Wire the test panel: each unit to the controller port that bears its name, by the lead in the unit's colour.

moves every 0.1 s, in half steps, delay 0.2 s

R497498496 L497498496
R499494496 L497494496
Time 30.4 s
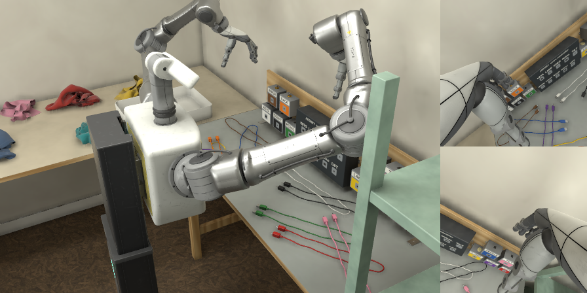C531 R592658589500600500593500537104t509490633i525612635m507613635r489613631e571644500 L509665674500600500407500463104t509510633i525388635m506387635r489387631e422656706

R499482496e500486502 L498482498e506486501
R497466496e500470502 L500466498e507470503
R497452496e501458504 L499452496e511460502
R497448496e499456506 L497446494e515462503
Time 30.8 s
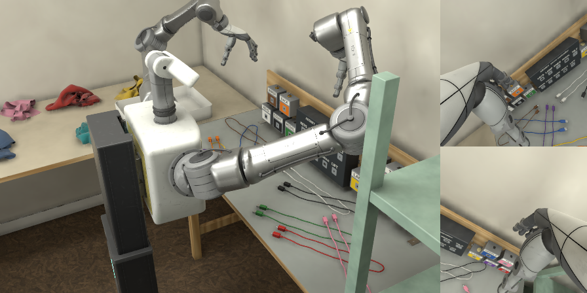C531 R593655589500600500593500537104t509490633i525612635m507613635r489613631e571640500 L509661674500600500407500463104t509510633i525388635m506387635r489387631e422652706

R499452496e499458504 L497452496e513464504
R500458498e501462504 L498460498e507464503
R498460498e502462502 L500460498e504462501
R497458496e502462502 L499458496e504460501
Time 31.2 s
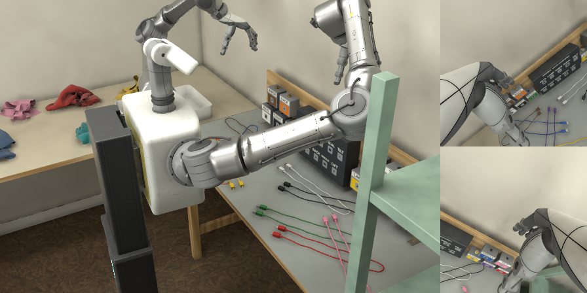C531 R593644589500600500593500537104t509490633i525612635m507613635r489613631e570630500 L509651674500600500407500463104t509510633i525388635m506387635r489387631e423644707

R497456494e500460502 L497454496e506460501
R497458496e500462502 L497458496e504464501
R497466496e502468502 L497468496e500466502
R499482496e504478499 L497482496e496472501
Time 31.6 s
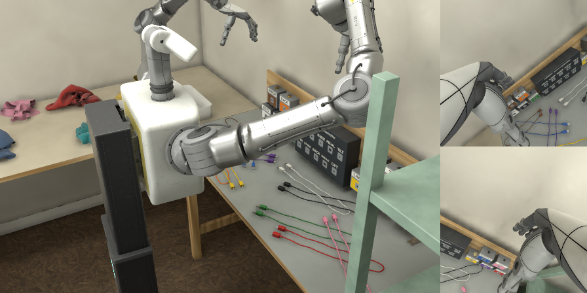C531 R592636589500600500593500537104t509490633i525612635m507613635r489613631e570622500 L509642674500600500407500463104t509510633i525388635m506387635r489387631e423635707

R499494496
hold
hold
hold
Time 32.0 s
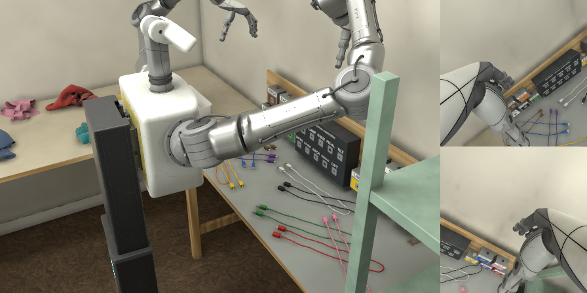C531 R592634589500600500593500537104t509490633i525612635m507613635r489613631e571619500 L509640674500600500407500463104t509510633i525388635m506387635r489387631e422631706

hold
L497496496i499500500m500502500
Li497500500m499521498r499511501
Li494500500m498547484r499545493
Li493500500m500557458r500563468
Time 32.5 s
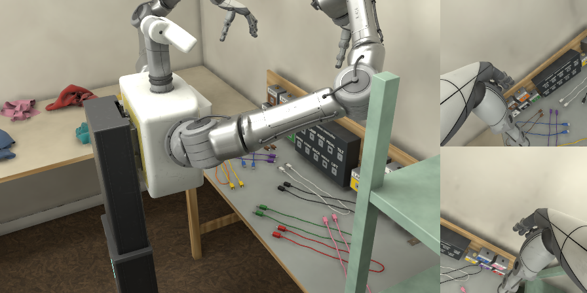C531 R592633589500600500593500537104t509490633i525612635m507613635r489613631e571618500 L509640674500600500407500463104t509510633i524387635m506389635r489387631e422631706

Lm501540455r501552444
Lm502516469r502523451
Lm501504488
Lm500501493r500500492
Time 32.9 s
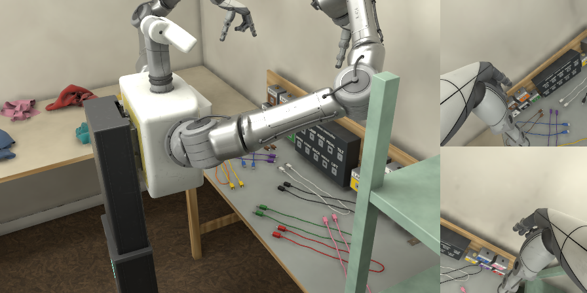C531 R593633589500600500593500537104t509490633i525612635m507613635r489613631e571618500 L509640674500600500407500463074t509510633i517389635m506451591r489456587e422631706

Lm500500495
Ri499500500m500498500
Ri497500500m499479498r500489501
Ri494500500m498453484r499455493
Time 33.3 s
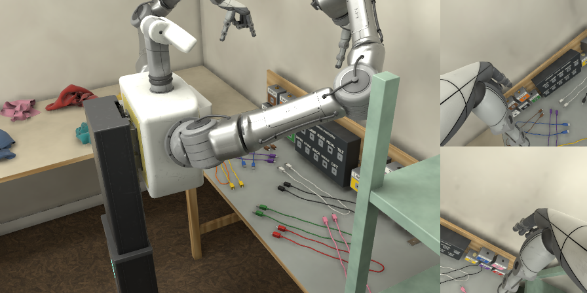C531 R592633589500600500593500537104t509490633i525612635m507613635r489613631e571618500 L509640674500600500407500463073t509510633i517389635m506453581r489457572e422631706

Ri493500500m500443458r499437468
Rm501460454r500448443
Rm502484468r500477451
Rr501496478
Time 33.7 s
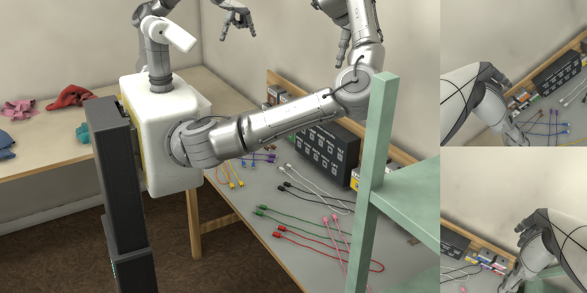C531 R592633589500600500593500537078t509490633i518612634m505555605r488554610e571618500 L509640674500600500407500463073t509510633i517389635m507453581r489457572e422631706

Rm500499493r501500493
Rr501501497
Rm500500497 L499500496
L503504493496498499500
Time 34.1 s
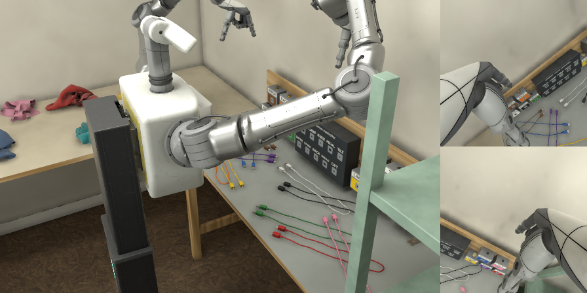C531 R592633589500600500593500537073t509490633i517611635m506547582r489543573e571618500 L509640674500600500407500463073t509510633i517389635m507453581r489457572e422631706

L508510488491496497500
L515518481485494497500
L522526476477492498500
L527534469471488497500
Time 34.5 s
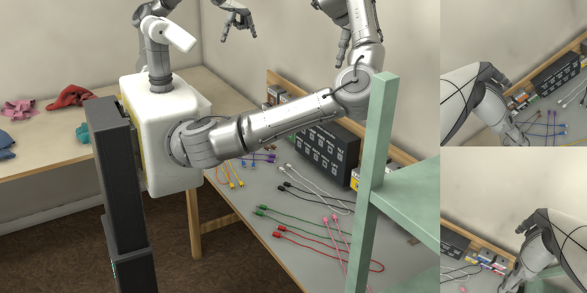C531 R592633589500600500593500537073t509490633i517611635m507547580r489544572e571618500 L511641673501600495408499461073t509510633i517389635m507453581r489457572e423632707

L532542462463484496500
L534548453455482498500e518534509
L536550449449478499500
R497498496 L537554443443472502500
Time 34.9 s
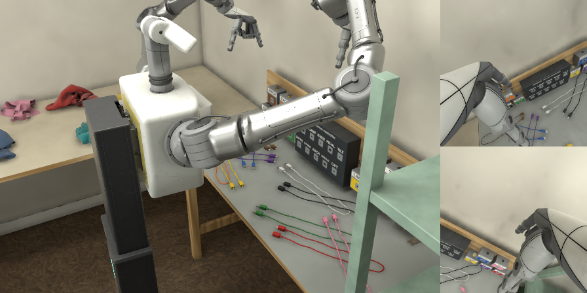C531 R593633589500600500593500537073t509490633i517611635m507547580r489544572e571619500 L517650665504596472412490454073t509510633i517389635m507453581r489457572e426638709

L536556439436468505500
L536556437428464509500
L531556436421460514500
L529554436414456521500e509574503
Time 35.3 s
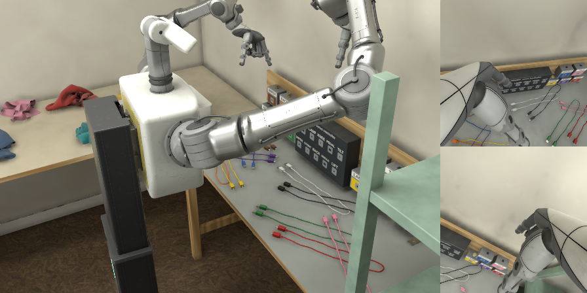C531 R592633589500600500593500537073t509490633i517611635m507547580r489544572e571619500 L526661651512575435424465446073t509510633i517389635m507453581r489457572e430649711

L526552439410450528500
L523550445405448535500
L518548452400446542500
L515550461395444549500
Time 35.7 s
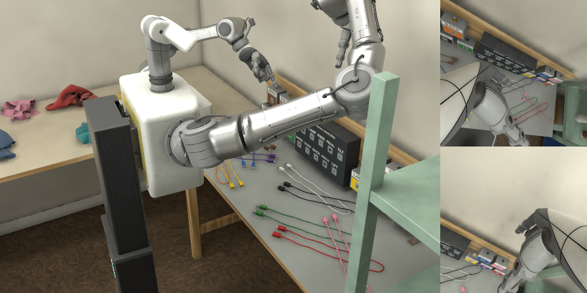C531 R592633589500600500593500537073t509490633i517611635m507547580r489544572e571618500 L533671637531526409451422461073t509510633i517389635m507453581r489457572e431665711

L513552469392444556500e476598482
L509554480389444562500e473600474
L502558487388446567500e466596467
L497564492384448569500e459592461
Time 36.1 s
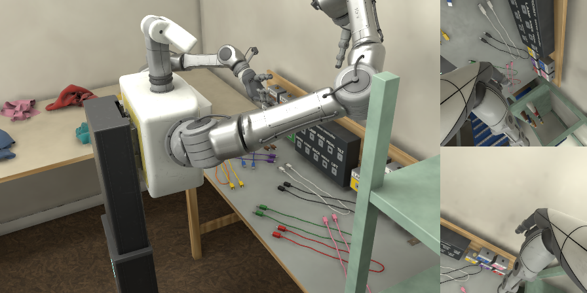C531 R592634589500600500593500537073t509490633i517611635m507547580r489544572e571619500 L539680631567478429492403522073t509510633i517389635m507453581r489457572e425685707

L489570498383450572500e452588456
L484572503382454570500e445582451
L478576502382456568500e442576445
L472576501382456566500e439568440
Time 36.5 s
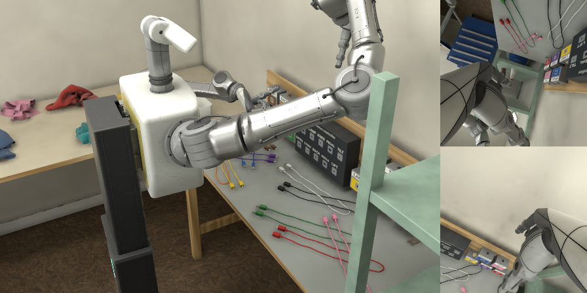C531 R592633589500600500593500537073t509490633i517611635m507547580r489544572e571619500 L539694633597484483509457590073t509510633i517389635m507453581r489457572e414703698

L465576500383456563500e436562436
L460574501386456557500
L457570499387458552500
L455568498391458548500e438536434
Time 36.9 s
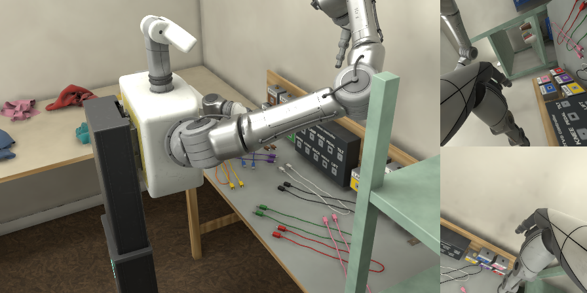C531 R592633589500600500593500537073t509490633i517611635m507547580r489544572e571618500 L533713635594531510477541589073t509510633i517389635m507453581r489457572e400716684

L455564498398456542500e442530435
L455558496405456537500e444524437
L455552496414458531500e449516440
L455548498421460526500e453510443
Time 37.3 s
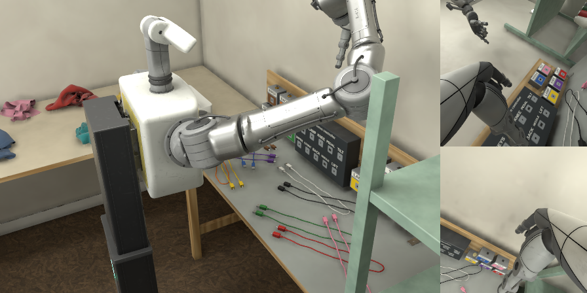C531 R592633589500600500593500537073t509490633i517611635m507547580r489544572e571619500 L523729635576565497437574524073t509510633i517389635m507453581r489457572e386722670

L457542497429462523500e458506448
L461538497438464519500e465504453
L465532496448468515500e471502460
L469528497456472514500e476502468
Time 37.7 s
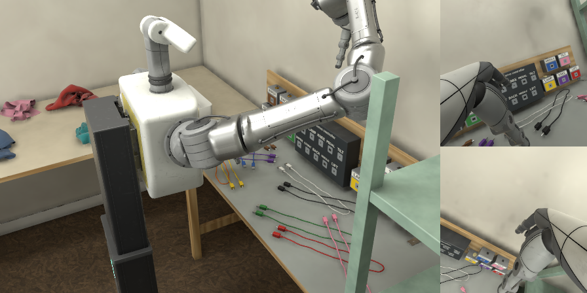C531 R592633588500600500593500537073t509490633i517611635m507547580r489544572e571618500 L513739634566571477426557464073t509510633i517389635m507453581r489457572e376724657

L473522499464476513500e481500475
L479516498473482509500e486500480
L485510497485488505500e492500487
L491504497492494503500
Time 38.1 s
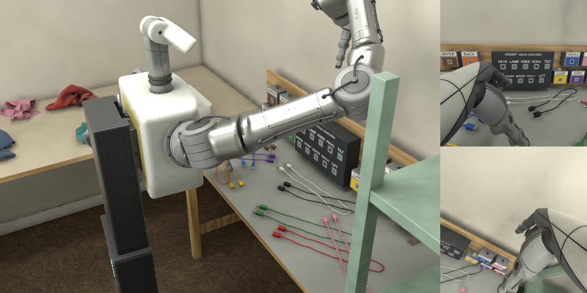C531 R592633588500600500593500537073t509490633i517611635m507547580r489544572e571619500 L507745633565569467432534435073t509510633i517389635m507453581r489457572e371724651

hold
hold
hold
hold
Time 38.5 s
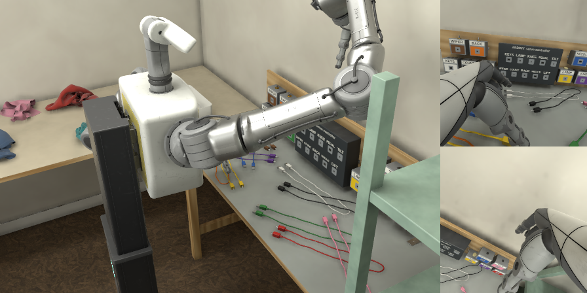C531 R593633588500600500593500537073t509490633i517611635m507547580r489544572e571619500 L506746633565568466434528431073t509510633i517389635m507453581r489457572e371723650

hold
L498498498
hold
L498498498
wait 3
R498500500502500500500
R497506507507502503500
R494512513511504506500
R493520519514508508500e504512501
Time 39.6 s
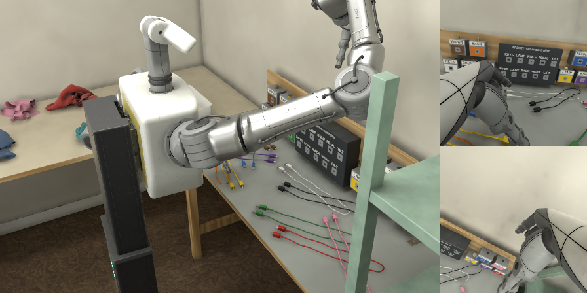C531 R592634589500600501593500537073t509490633i517611635m507547580r489544572e571619500 L505746633565568466434529431073t509510633i517389635m507453581r489457572e370723650

R491524528518510511500e504514501
R488530535525512516500e508524501
R485536539530514519500e510530498
R481540544533516525500e510532498
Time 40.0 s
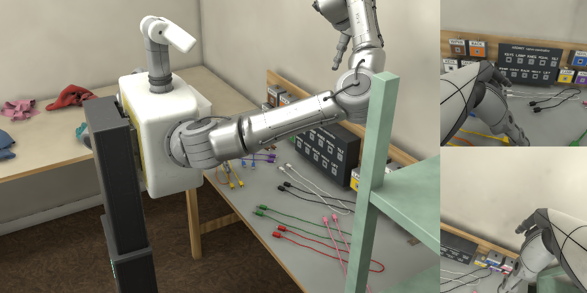C531 R591638595493599513595503531073t509490633i517611635m507547580r489544572e572623500 L505746633565568466434529431073t509510633i517389635m507453581r489457572e370723650

R478542547536520530500e510536498
R472544550539524536500e511544496
R467544553540526544500e512548498
R465544553544530551500e510546498
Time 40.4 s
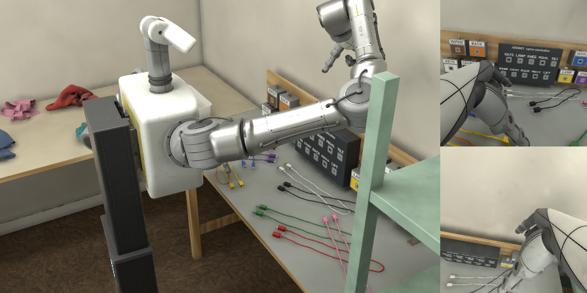C531 R586647606478590538597516520073t509490633i517610635m507547580r489544572e574630500 L505746633565568466434529431073t509510633i517389635m507453581r489457572e370723650

R460542552543532557500e509552494
R458542548542536566500e509558494
R457540546541540574500e508560497
R458536540541542582500e506566489
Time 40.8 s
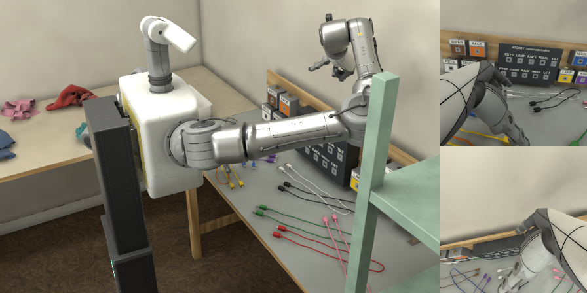C531 R578656620460560569587548508073t509490633i517610635m507547580r489544572e576640500 L505746633565568466434529431073t509510633i517389635m507453581r489457572e370723650

R461534533538542591500e504570489
R464532529533544598500e503566491
R467534522529544605500e499572492
R470534515526544611500e496574491
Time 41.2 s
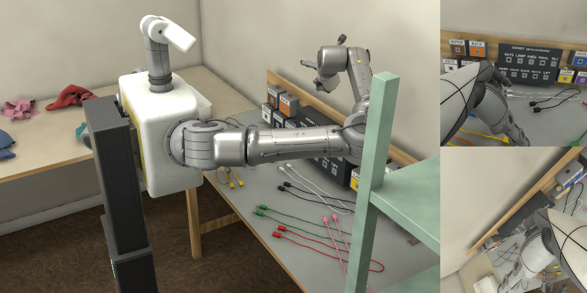C531 R570662629464512593544589506073t509490633i517610635m507547580r489544572e577654498 L505746633565568466434529431073t509510633i517389635m507453581r489457572e370723650

R475534510525542617500e493572485
R480540503521540620500e491572483
R483542497518538625500
R484544493514536627500
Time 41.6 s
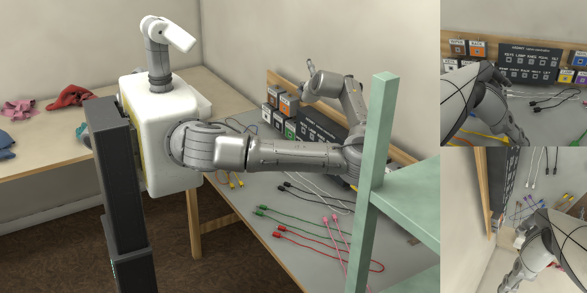C531 R566668633502478598467592521073t509490633i517610635m507547580r489544572e576667495 L505746633565568466434529431073t509510633i517389635m507453581r489457572e370723650

R486546490515532629500
R488548488514530627500
R487550486514528627500
R489548484514526624500e473572484
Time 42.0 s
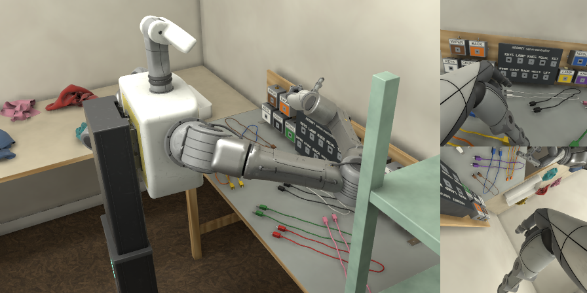C531 R565678632545493589415527545073t509490633i517610635m507547580r489544572e573682492 L505746633565568466434529431073t509510633i517389635m507453581r489457572e370723650

R491550481515526621500e473566484
R490546479519524619500e471564485
R490546479520522612500e469564485
R494544479519522606500e469558485
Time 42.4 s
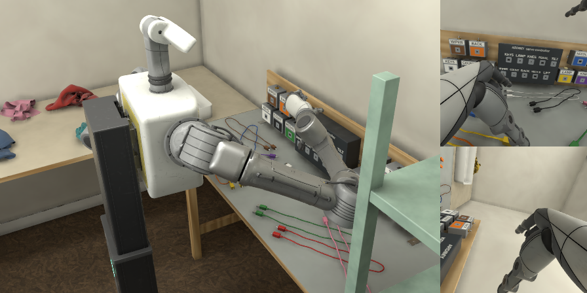C531 R564691628551531580438448559073t509490633i517610635m507547580r489544572e568695488 L505746633565568466434529431073t509510633i517389635m507453581r489457572e370723650

R496544476520522600500e469552485
R498542476520522592500e471544487
R498538476521522584500e474538488
R500536478519522576500e474536490
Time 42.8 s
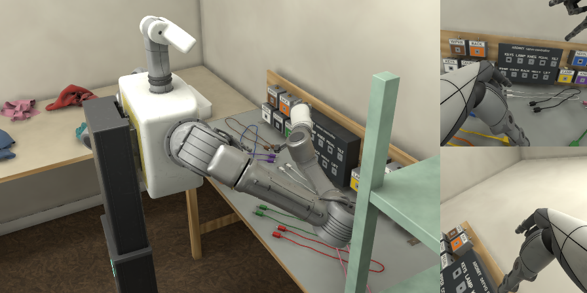C531 R562702624530553580505416554073t509490633i517610635m507547580r489544572e561705485 L505746633565568466434529431073t509510633i517389635m507453581r489457572e371723650

R500534478518522566500e476532490
R500532478516520558500e478528492
R500530480515518550500e483522493
R501526482512516543500e485518495
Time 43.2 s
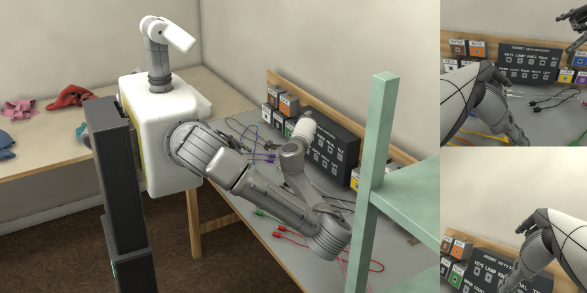C531 R562709619513553584557427537073t509490633i517610635m507547580r489544572e556712482 L505746633565568466434529431073t509510633i517389635m507453581r489457572e371723650

R499520484510514535500e487514496
R500516488509510527500e489512496
R501510492505508517500e493508497
R499504494504504509500e498504500
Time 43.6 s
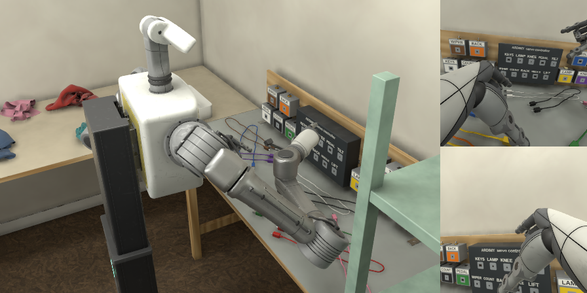C531 R562715616507548588580445524073t509490633i517610635m507547580r489544572e553716481 L505746633565568466434529431073t509510633i517389635m507453581r489457572e371723650

hold
hold
hold
hold
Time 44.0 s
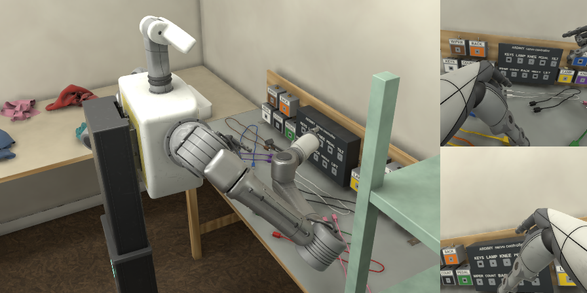C531 R562716615506546589584450520073t509490633i517610635m507547580r489544572e553716481 L505746633565568466434529431073t509510633i517389635m507453581r489457572e371723650

hold
hold
R497498496
R497496496
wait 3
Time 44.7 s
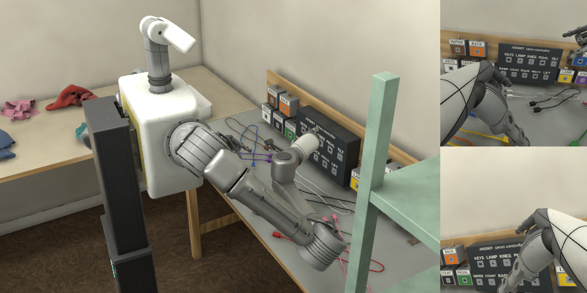C531 R562716615506546588584450521073t509490633i517610635m507547580r489544572e553716480 L505746633565568466434529431073t509510633i517389635m507453581r489457572e371723650

R492510479496508503500t501505501i500497501 L527496503498504502500t501495501i500504501
R486522458495518505500t501509501i499493501 L559492512495510507500t501491501i499507501
R487530448494526509500t502511500i500490500 L587490519494520513500t502489500i500509500e623486643
R484530446492530512500t502510500i500490500 L601490523493528517500t502490500i500505499e649458663
R483528448492532514500t502509500i500491499 L604490524492532522500t502491500i500503498e657434655
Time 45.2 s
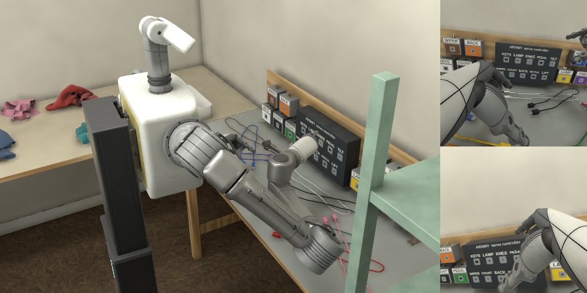C531 R561719609512549587587452514063t510497634i516604636m507547580r489544572e548720477 L514745634561569461429525434061t510503634i516398637m507453581r489457572e386724667

R483526452494534513500t502510500i500491500 L601488523494532523500t502490500i500504499e656416633
R484524454494534513500t502510500i500490500 L601486523496530521500t502489500i500508500e655404609
R484524454495534515500t502511500i500490500e458542518 L601484523497526519500t502489500i500510500e646406582
R486524456497534515500t502510500i500490500e459540521 L587486519498518514500t502490500i500511500e617430550
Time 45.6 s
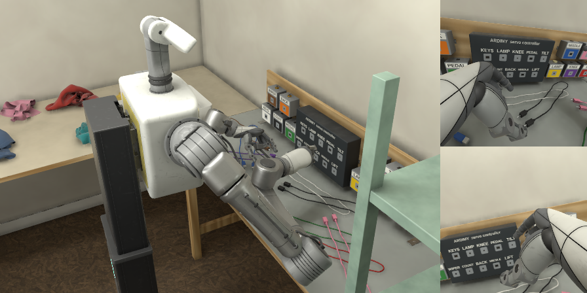C531 R558725598527555579592461495044t512510634i516592636m507547580r489544572e539728477 L536744639539574445413509451046t512490634i516404635m507453581r489457572e419708696

R486522458497534515500t502509500i500489500e456540524 L565488513500512510500t502491500i500510500
R484520458498534514500t501507500i500489500e454540526 L534492506t501492500i500510500
R484520458498536514500t501507500i500494500e450540527 Lt501494500i500511500
R487522460499536516500t501508501i499495500e434544526 Lt501493500i500510500
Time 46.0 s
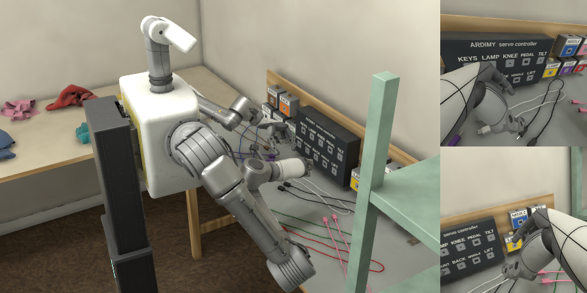C531 R556730589538560570592472474025t514522634i517578636m507547580r489544572e530737481 L552742642524576440407500463027t514478634i517417636m507453581r489457572e437697703

R487522460501534516500t500501500i500495499r500500499e417548527 Lt500499500i499505500
R488524457502534514500t501511497i502483496m500500498r500500497e409548524 Lt500498500i499504500
R488524455502536514500t500502500i500498500m500500501r500499500e405544525 Li500504499
R488526453504536513500t500508499i500496499m500500499r500499500e395538525 Lt501489497i502513496m500500498r500499498
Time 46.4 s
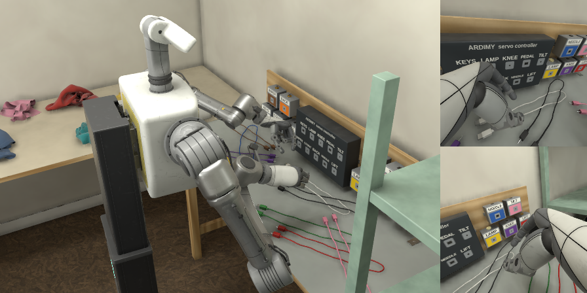C531 R554735580547565559586482451015t515528634i517571635m507547580r489544571e514747486 L552742643524577440407500462016t515472634i516427636m507453581r489457572e437697703

R487528451504534513500t500497501i499507502m500500501r500500501e383532525 Lt500499500i500501500m500500499r500499500
R486530446506534513500e378526522 Lt500496500i500503500
R486532442506534513500e381516517 Lt500489497i501510497m500500498r500500498
R486532442506526509500e413506499 Lt500501500i500498500m500500501r500501500
